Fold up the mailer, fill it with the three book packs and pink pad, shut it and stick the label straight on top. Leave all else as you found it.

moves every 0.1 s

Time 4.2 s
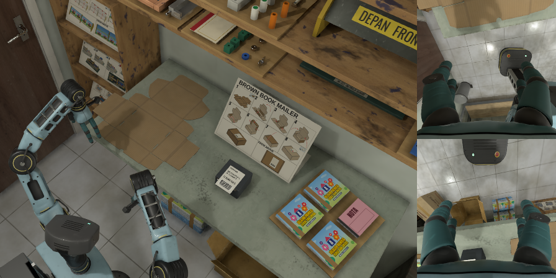C554 R457848412500600500433500574112t519434631i519566631m481566631r481434631e482811342 L389830494500600500567500426112t519566631i519434631m481434631r481566631e345812442

R500500498 L500499498
R500498498 L500498498
R500495499e500496501 L500495498e501496500
R500491499e500492501 L500491499e500491501
R500486499e500486501 L500486499e500486501
R500482498e500481500 L499481499e500481501
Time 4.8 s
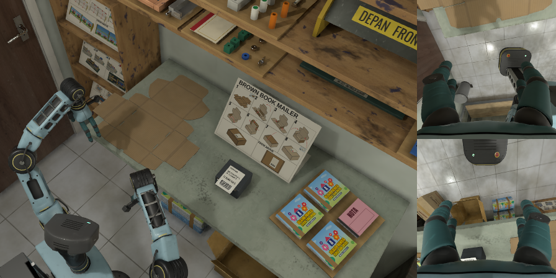C554 R457845412500600500433500574112t519434631i519566631m481566631r481434631e482809342 L389827494500600500567500426112t519566631i519434631m481434631r481566631e346809442

R500477498e500477500 L500476498e501477500
R500472498e500475501 L500471498e502474500
R500467498e499473502 L500466498e504472500
R500467499e499472502 L500467498e504471500
R499469499e499472501 L500469498e503471500
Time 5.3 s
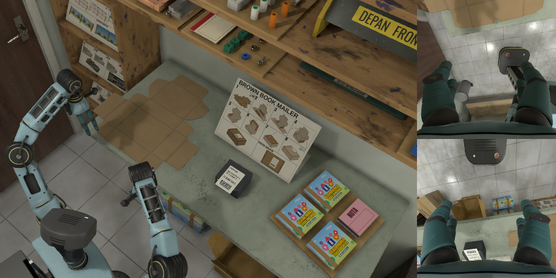C554 R457834412500600500433500574112t519434631i519566631m481566631r481434631e482798342 L389816493500600500567500426112t519566631i519434631m481434631r481566631e346798442

R499471499e499472501 L500471499e501472501
R499472498e500472500 L500472499e500473501
R500472498e500472500 L500472499e500473501
R500472498e500473501 L500471498e501472500
R500473499e500473501 L500472498e500473500
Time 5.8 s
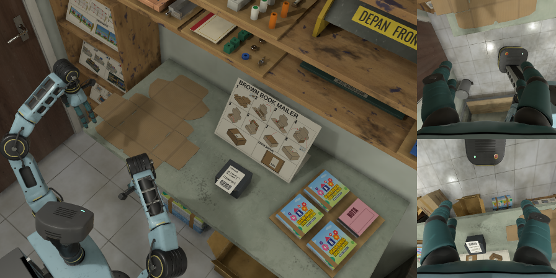C554 R457822412500600500433500574112t519434631i519566631m481566631r481434631e481787342 L389804494500600500567500426112t519566631i519434631m481434631r481566631e347787442

R500472499e500473501 L500471498e501473500
R500473499e500473501 L500473498e500473501
R500472498e500473501 L500471498e501473500
R500473498e500473500 L500472498e500473500
R500471498e500473501 L500471498e501473500
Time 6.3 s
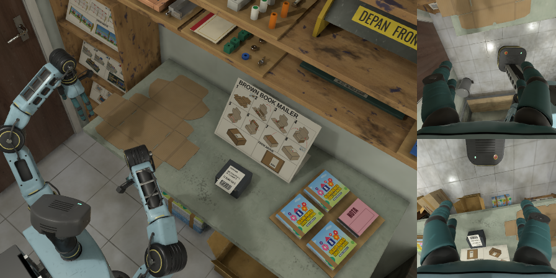C554 R457810412500600500433500574112t519434631i519566631m481566631r481434631e481775342 L389792494500600500567500426112t519566631i519434631m481434631r481566631e347775442

R500472498e500473501 L500472498e501473501
R500473498e501473501 L499473499e500473501
R500473498e500473501 L499472499e500473501
R500472498e500473501 L500471498e501472500
R500471498e500473501 L500471498e501472500
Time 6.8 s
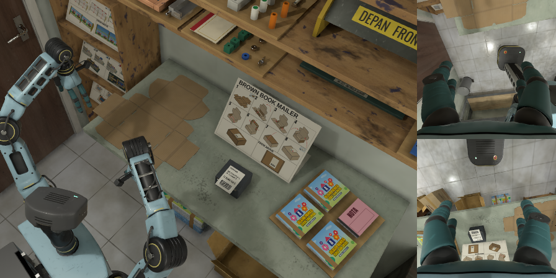C554 R457799412500600500433500574112t519434631i519566631m481566631r481434631e482764342 L389781494500600500567500426112t519566631i519434631m481434631r481566631e347764442

R500471498e500473501 L500471498e501472500
R500472498e500473501 L500472498e501473501
R500473499e500473501 L500472498e500473501
R499473499e500472501 L500472498e500473501
R499473498e500472501 L500472498e500472500
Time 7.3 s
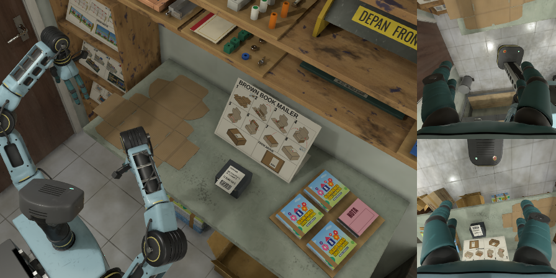C554 R457788412500600500433500574112t519434631i519566631m481566631r481434631e482752342 L389770494500600500567500426112t519566631i519434631m481434631r481566631e347753442

R500472498e500472500 L500472498e501472500
R500472498e500473500 L500472498e501473500
R500472498e500473501 L500472498e501473501
R500474498e500473501 L500473498e500473501
R500476498e501473500 L499476498e498474501
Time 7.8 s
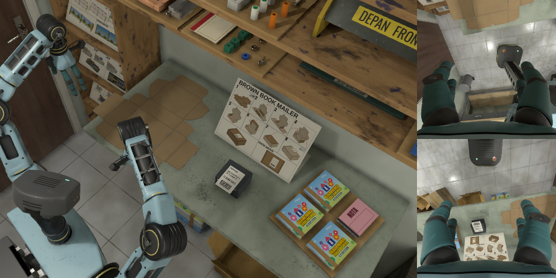C554 R457776412500600500433500574112t519434631i519566631m481566631r481434631e482741342 L389758494500600500567500426112t519566631i519434631m481434631r481566631e347741442

R500480498e502476500 L499480498e497477501
R500485498e501482500 L500485498e498482501
R500491498e501489501 L500490498e500489500
hold
hold
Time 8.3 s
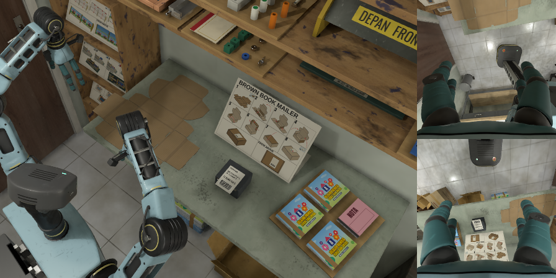C554 R457771412500600500433500574112t519434631i519566631m481566631r481434631e482734342 L389753494500600500567500426112t519566631i519434631m481434631r481566631e345734442

hold
hold
L497499498500499500500
L492503501500496499500
L484508505500491497500
L475516509500485495500
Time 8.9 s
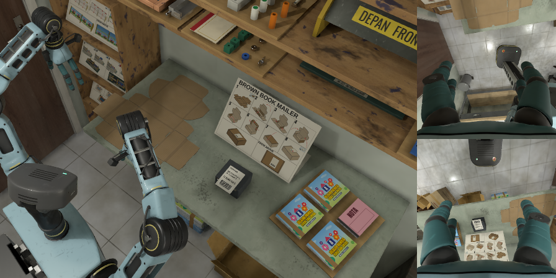C554 R457771412500600500433500574112t519434631i519566631m481566631r481434631e482734342 L387754494501600500570499429112t519566631i519434631m481434631r481566631e343735442

L468526512500480493500
L465537513498477491500
L468549513496475489500e455540507
L479560511494474488500e456550511
L497569506493475487500e461559515
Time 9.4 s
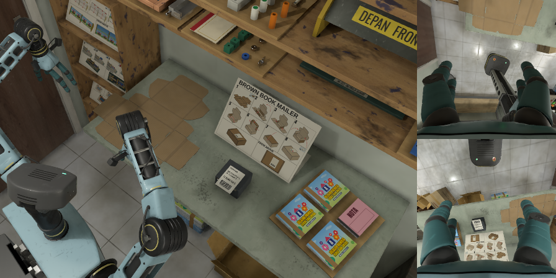C554 R457771412500600500433500574112t519434631i519566631m481566631r481434631e482734342 L374770500515599499589486456112t519566631i519434631m481434631r481566631e326748443

L520574500492477486500e470565519
L542578494490478487500e482570525
L556582490487473492500e497570531
L563584488485467499500e511564534
L566583484486463505500e522554535
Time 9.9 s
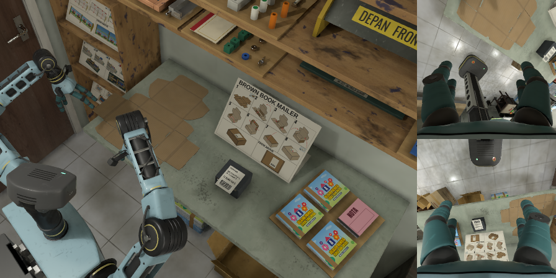C554 R457771412500600500433500574112t519434631i519566631m481566631r481434631e482734342 L389804500531595493595469496112t519566631i519434631m481434631r481566631e319776454

L569577478488463508500e531544533
Re500500501 L572567471493466509500e537534531
L572556464497469508500e542525530
Re499500502 L568543461502473507500e544513526
L561534459506476505500e544504523
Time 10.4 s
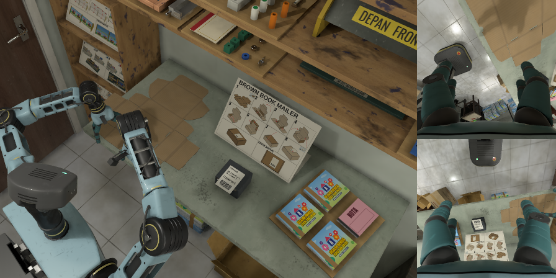C554 R457771412500600500433500574112t519434631i519566631m481566631r481434631e482734342 L418832489523597495588481543112t519566631i519434631m481434631r481566631e334790467

L552527461508479503500e541497519
L543521465509482501500e537493515
Re500500501 L533516470509485500500e533490511
L524512476508488499500e526489507
L517508482507491499500e522489505
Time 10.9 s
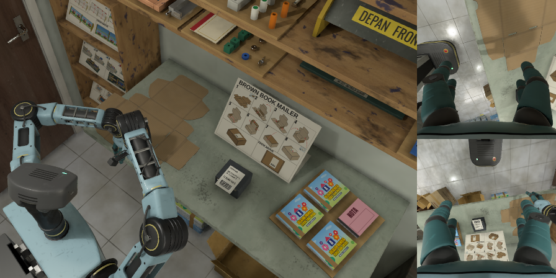C554 R457771412500600500433500574112t519434631i519566631m481566631r481434631e482734342 L437841476519597512575478562112t519566631i519434631m481434631r481566631e350788473

L511505488505494499500
L506502493
hold
hold
hold
hold
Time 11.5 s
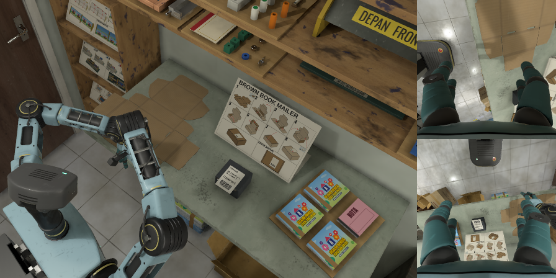C554 R457771412500600500433500574112t519434631i519566631m481566631r481434631e482734342 L440842473519597517572474565112t519566631i519434631m481434631r481566631e353786474

R500499498 L500499498
hold
R502501500501500499500
R506504503502501497500
R511507506504501494500e504504502
R517510511506502490500e506506503
R523513515508502487500e508507504
